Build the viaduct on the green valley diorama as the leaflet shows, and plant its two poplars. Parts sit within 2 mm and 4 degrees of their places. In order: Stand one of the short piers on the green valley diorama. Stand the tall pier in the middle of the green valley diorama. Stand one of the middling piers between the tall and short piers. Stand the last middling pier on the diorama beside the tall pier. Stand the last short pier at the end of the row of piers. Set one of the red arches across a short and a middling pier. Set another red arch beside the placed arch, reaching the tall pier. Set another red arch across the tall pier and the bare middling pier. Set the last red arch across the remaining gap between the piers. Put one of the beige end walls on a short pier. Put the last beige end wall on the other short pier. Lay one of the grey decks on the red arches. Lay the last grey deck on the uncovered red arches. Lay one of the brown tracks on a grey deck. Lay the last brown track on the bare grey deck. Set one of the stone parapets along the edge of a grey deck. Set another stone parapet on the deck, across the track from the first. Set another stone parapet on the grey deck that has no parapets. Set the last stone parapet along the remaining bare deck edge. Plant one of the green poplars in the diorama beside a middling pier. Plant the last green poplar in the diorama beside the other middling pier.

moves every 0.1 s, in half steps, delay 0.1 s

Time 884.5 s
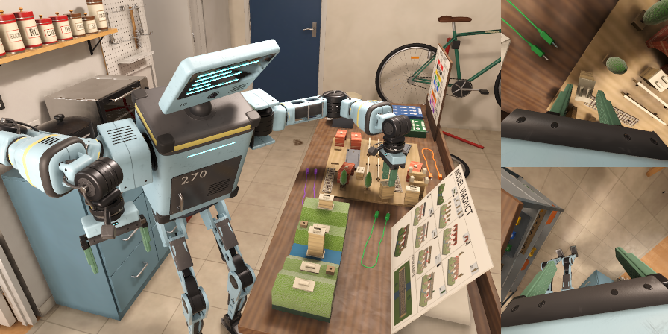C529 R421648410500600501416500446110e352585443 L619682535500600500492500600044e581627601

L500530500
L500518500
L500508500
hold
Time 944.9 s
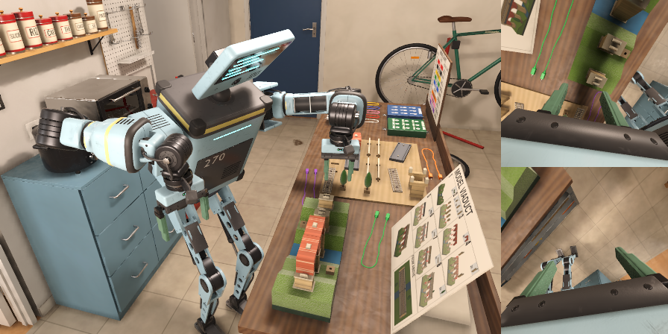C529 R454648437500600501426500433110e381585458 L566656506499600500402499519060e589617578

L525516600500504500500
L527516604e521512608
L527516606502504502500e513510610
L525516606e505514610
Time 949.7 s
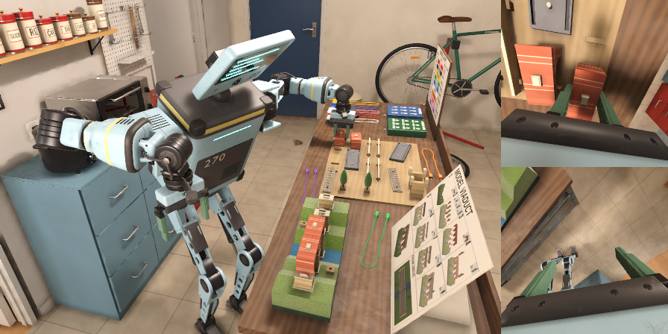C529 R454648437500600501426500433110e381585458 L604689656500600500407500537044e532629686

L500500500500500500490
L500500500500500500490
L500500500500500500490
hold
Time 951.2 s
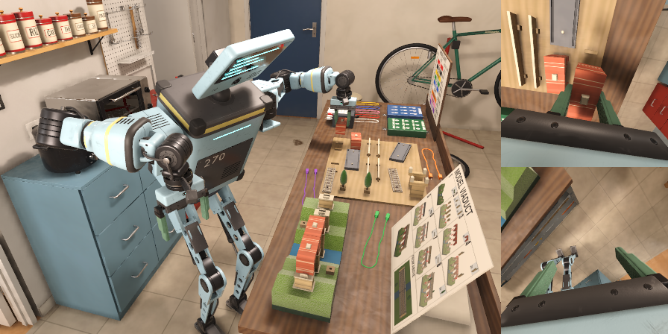C529 R454649437499600501426500433110e381585458 L601668646501600500407501537043e536624685

L471484394e544486484
L471490392e552496480
L469494392498498500500e560504473
L469492392
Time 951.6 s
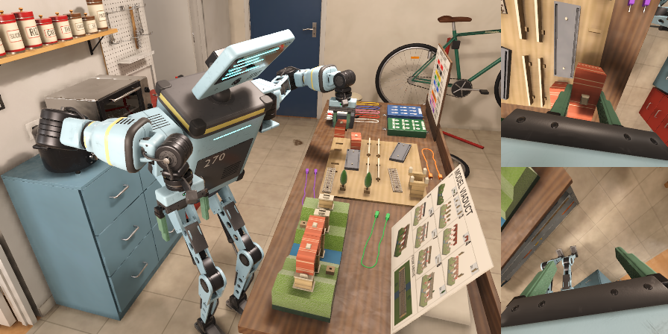C529 R454648437499600501426500433110e381585458 L594665623501600501407500536043e546623680

L471492392
L471494392500500502500
L469494392
L469492392
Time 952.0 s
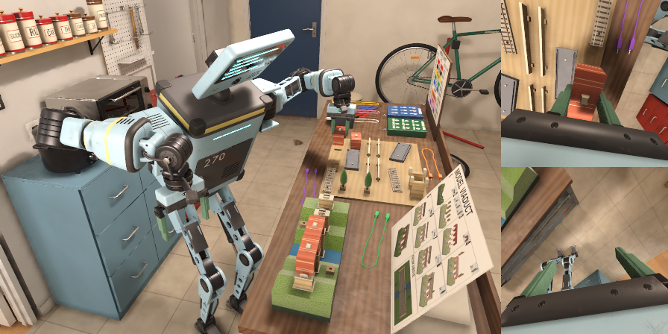C529 R454648437499600501426500433110e381584458 L588663600500600501407500536043e564623669

L469492392
L469494392498498500500
L469494392
L471492392e567504389
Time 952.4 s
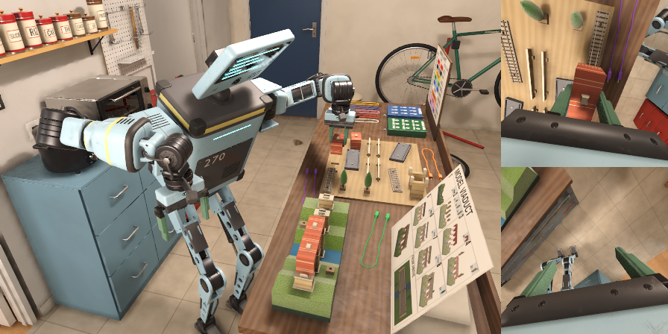C529 R454648437499600501426500433110e381584458 L581662577500600501406500535043e581626649

L471492392e557498384
L469490392
L469492392
L469492392
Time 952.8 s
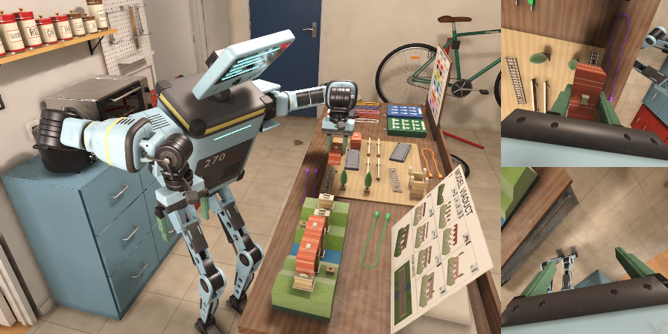C529 R454648437499600501426500433110e381585458 L574660554500600501406500535043e592626623

L469494394
L469494394e505484388
L469492394e495472390
L471492392498498500500e487462396
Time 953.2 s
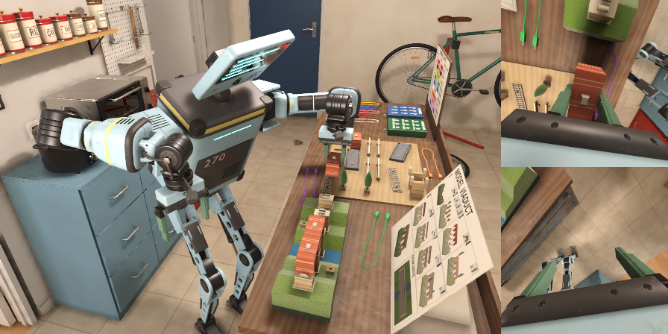C529 R454648437499600501426500433110e381584458 L567659531500600501406500535043e593623597

L471492392e481468400
L471492394e473482396
L471492394e467488400
L471492392e459490400
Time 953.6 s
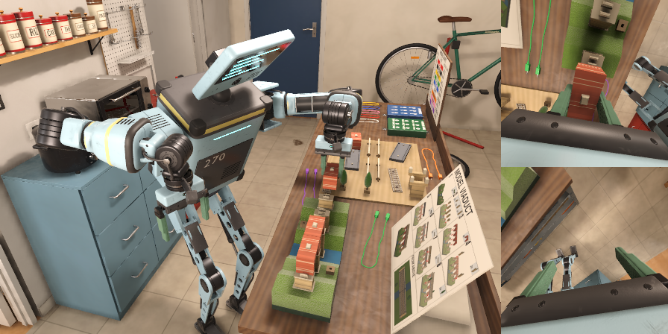C529 R454648437499600501426500433110e381584458 L561658508500600501406499534043e588618575

L471494392e451488402
L471496394
L473498400
L475504410
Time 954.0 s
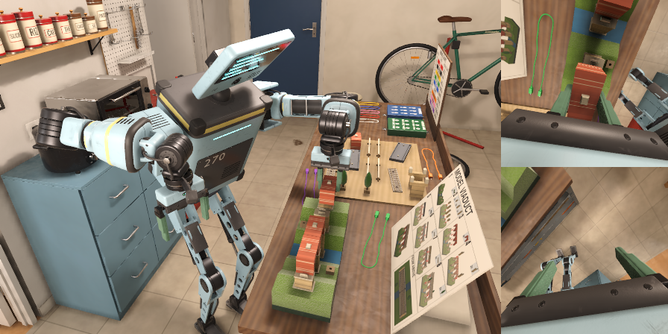C529 R454648437499600501426500433110e381584458 L554657485499600501406499534043e576616554

L483510436
L492516462
L500514484
L502508496500498500500
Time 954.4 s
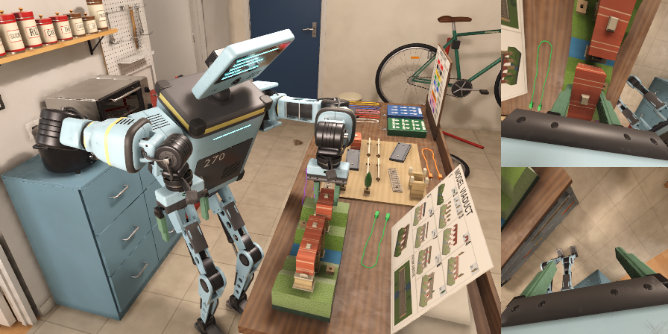C529 R454648437499600501426500433110e381584458 L550659472500600500406499534043e569617546

L502504500
hold
hold
hold
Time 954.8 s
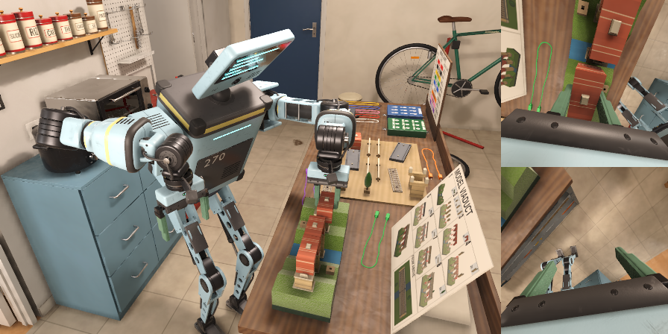C529 R454648437499600501426500433110e381584458 L551660472500600500406499533043e569618546

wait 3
L494498498
L486500496
L478500494500502500500
L476502492
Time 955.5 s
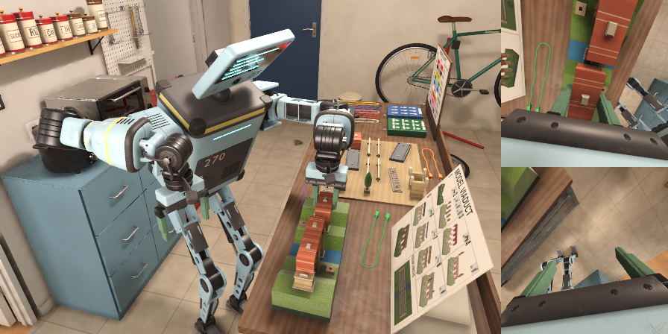C529 R454648437499600501426500433110e381584458 L548660472500600500406499534043e568618545

L484506494
L492508496
L498510498
L500510500
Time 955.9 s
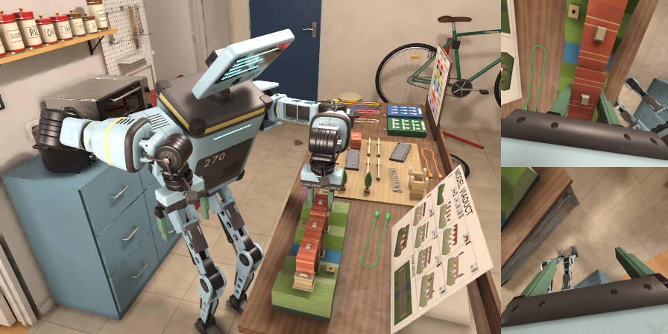C529 R454648437499600501426500433110e381584458 L546662471500600500406499534043e567619544

L500510500
L500510500
L500510500e502500502
L500508500e502496504
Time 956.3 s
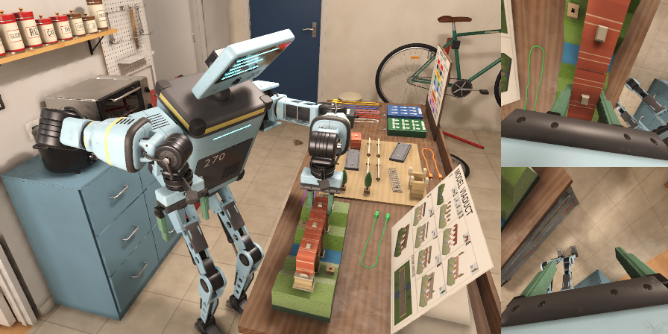C529 R454648437499600501426500433110e381585458 L546664471499600500406499534043e567620544

hold
hold
hold
hold
L500502500
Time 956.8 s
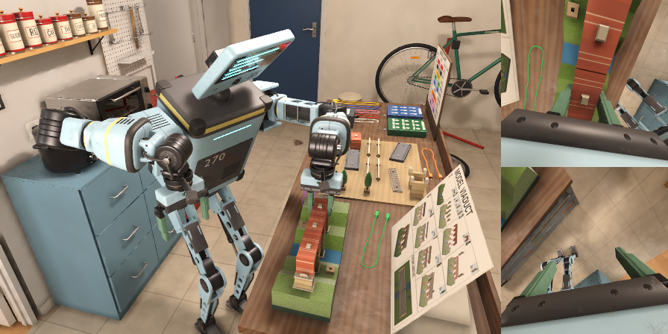C529 R454648437499600501426500433110e381585458 L546665471499600500406499534043e567619544

hold
L500502502
hold
hold
L500500500
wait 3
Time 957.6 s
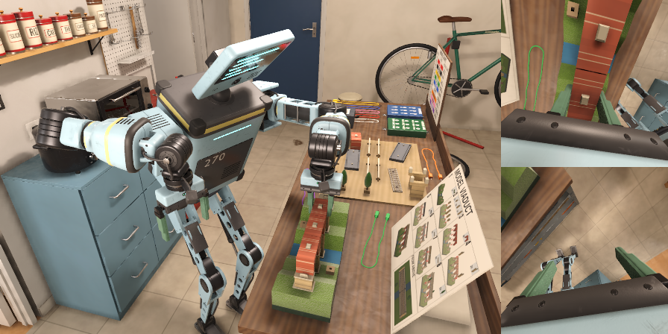C529 R454648437499600501426500433110e381585458 L546665471500600500406500534043e567619544

hold
hold
hold
hold
L500500500500500500514
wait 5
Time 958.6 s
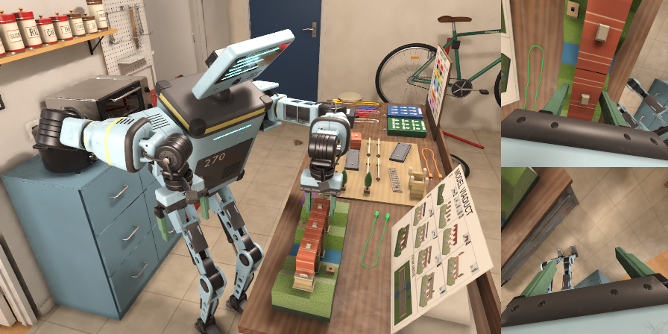C529 R454648437499600501426500433110e381585458 L546665471500600500406500534057e567619544

hold
L500492500
L500480500
L504460512
L510440530500500500503
L522444556
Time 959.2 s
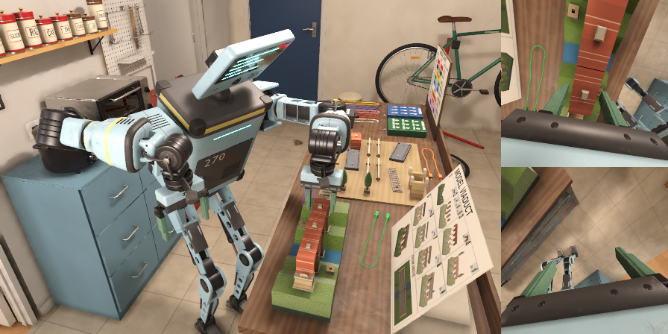C529 R454648437499600501426500433110e381585458 L546659472500600500406500534058e568616546

L535466584500498502500
L543492600e569500589
L545510604500498500500e565508595
L543518604e557514598
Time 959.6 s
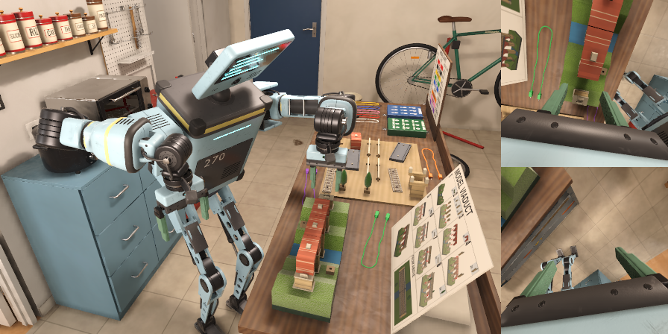C529 R454648437500600501426501433110e381584458 L554653490499600499406500533060e582615564

L543522606502498500500e549516600
L543520606
L543522606502498502500
L543520604502498502500
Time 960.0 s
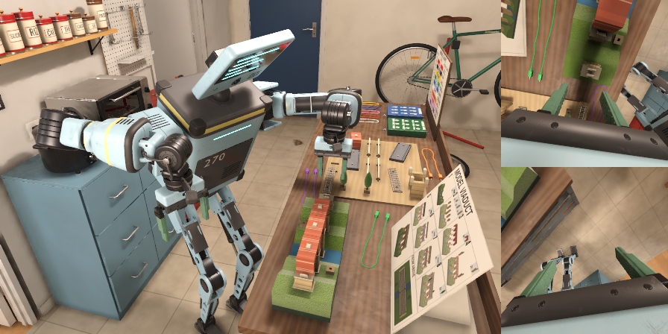C529 R454648437500600501426501433110e381585458 L563657513500600499405500532060e591619586

L543520604
L543520604502498500500
L543520604
L543520604500498500500e491510620
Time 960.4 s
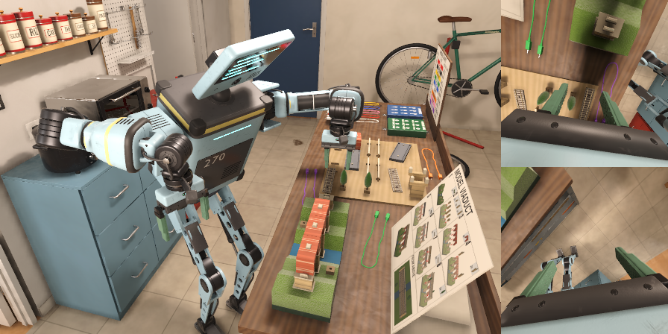C529 R454648437500600501426501433110e381585458 L572661535500600500405500531060e594623611

L543520604e481508618
L543520604502498500500e473510612
L543518604502498500500e463504612
L541520604e457506604
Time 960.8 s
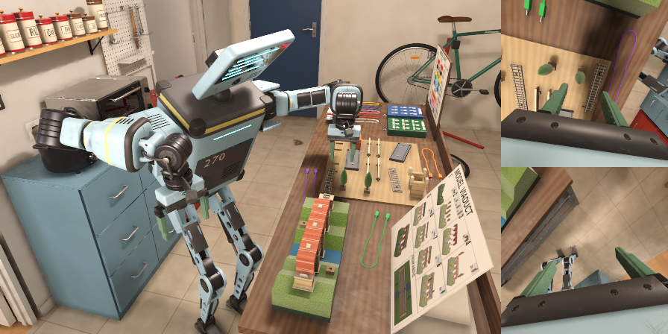C529 R454648437500600501426501433110e381584458 L582666557500600500404500529060e588625636

L543518602500498500500e449506600
L543522604e443506594
L543518604502498500500
L543520604502498500500
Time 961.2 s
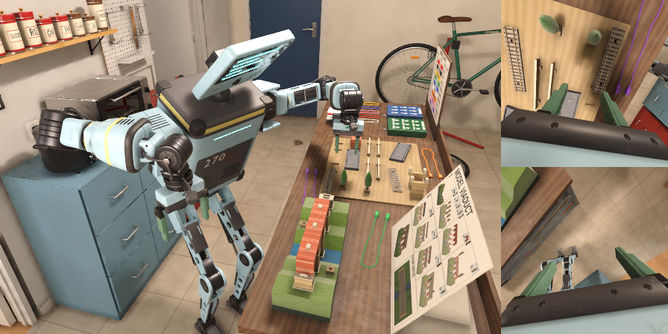C529 R454648437500600501426500433110e381585458 L591670579499600500404499528060e576626657

L543520602500498500500
L543518604500498500500
L543518604
L541520604502498500500e446502542
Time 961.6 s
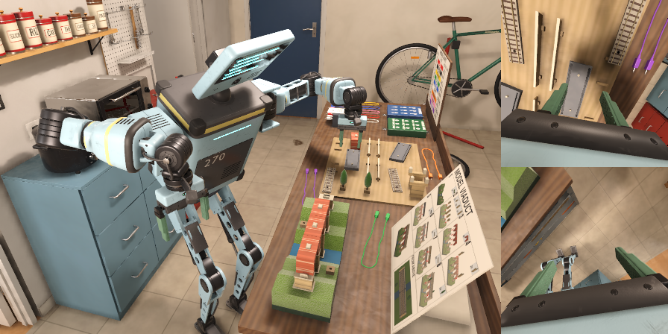C529 R454648437500600501426500433110e381585458 L601674602499600499404499527060e562625670

L541520602e450502536
L543520602500498498500e454500530
L543520604e464500522
L541518600502498500500
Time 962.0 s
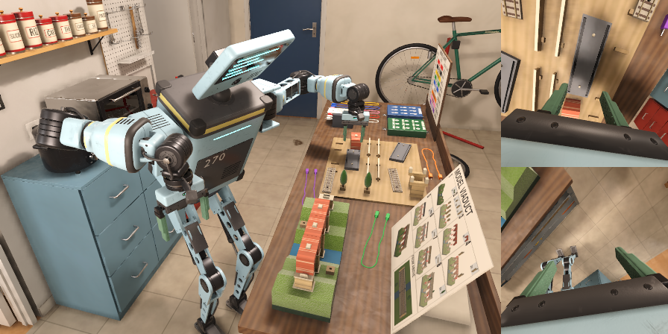C529 R454648437500600501426500433110e381585458 L610678624499600499403500526060e553625677

L539516594
L531516576500498500500
L520510552500498498500
L512504530
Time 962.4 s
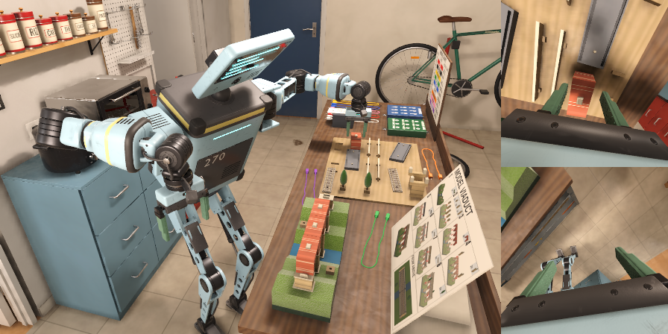C529 R454648437499600501426500433110e381584458 L617682642499600499403499525060e550624679

L506502516
L504502506
hold
L500500500
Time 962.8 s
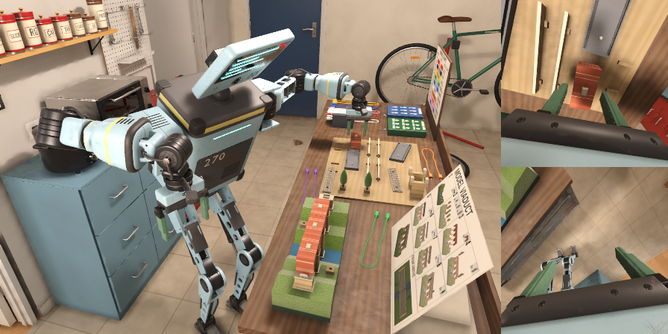C529 R454648437499600501426500433110e381584458 L619682645500600500403500524060e550624679

hold
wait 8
L500508500
L500516500
L500526500e504508498
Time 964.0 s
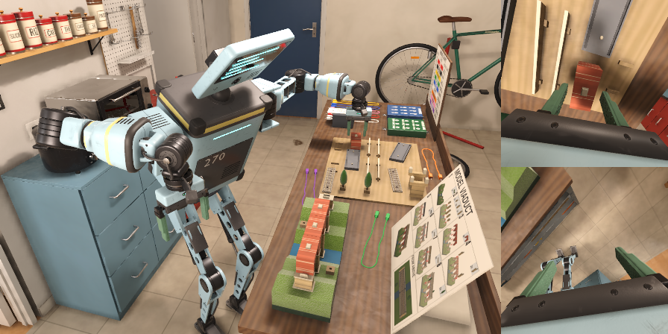C529 R454648437499600501426500433110e381584458 L619684645500600500403500524060e550624679

L500530500e504510498
L500524500
L500514500
L500508500
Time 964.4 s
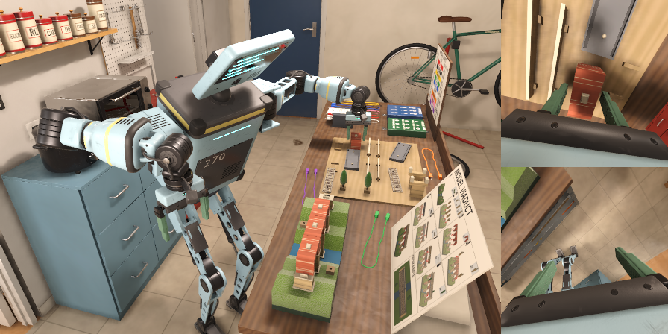C529 R454648437500600501426500433110e381585458 L619689645500600500403500524060e550625679

hold
hold
L500500500500500500460
L500500500500500500460
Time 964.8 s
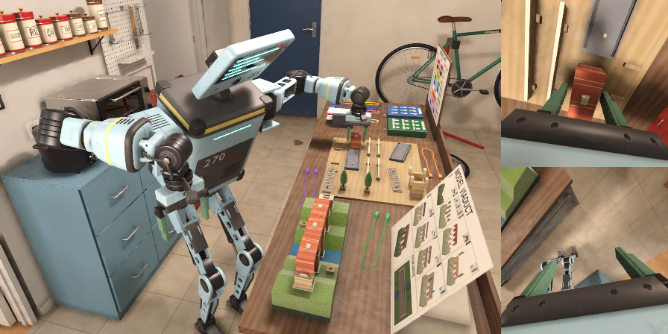C529 R454648437500600501426500433110e381585458 L619689645500600500403500524052e550625679

L500500500500500500460
L500500500500500500490
L500500500500500500490
L500500500500500500490
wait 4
L500486500
L500470498
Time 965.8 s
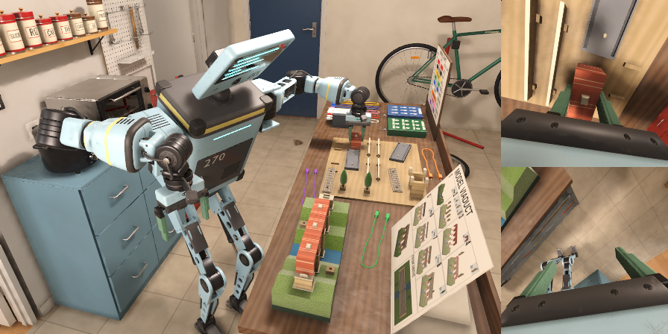C529 R454648437499600501426500433110e381585458 L619689645500600500403500524043e550625679

L494448488
L490430472
L480430446
L469444422e516506492
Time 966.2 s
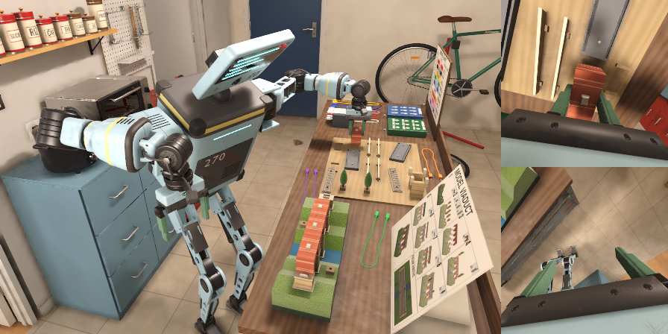C529 R454648437499600501426500433110e381585458 L617677641500600500403500524043e550624678

L465462408
L463474400500502500500
L461482398
L461484398500504500500
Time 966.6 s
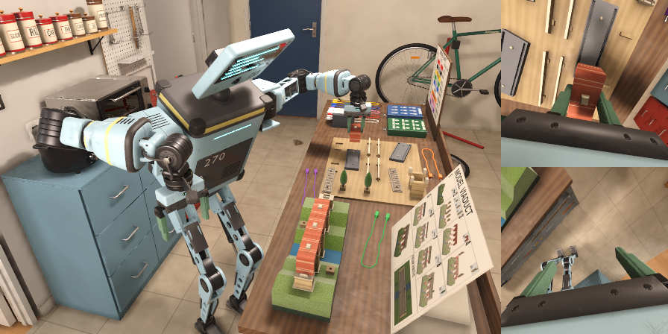C529 R454648437499600501426500433110e381584458 L609670621500600501403500525043e556624675

L461484400
L461484400
L461486398498502500500
L459486398
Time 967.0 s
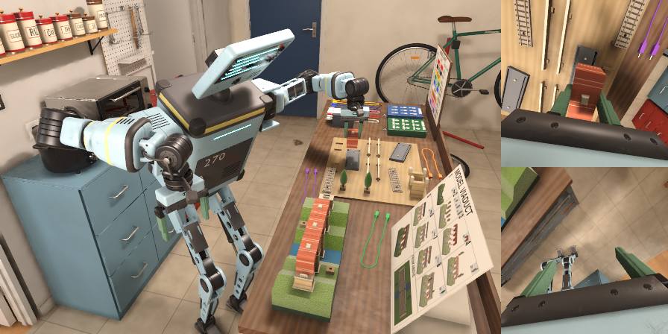C529 R454648437499600501426500433110e381584458 L601666600500600501404500527043e568624666

L459484398
L461484400500502502500
L461484398
L461486400498502500500e555498412
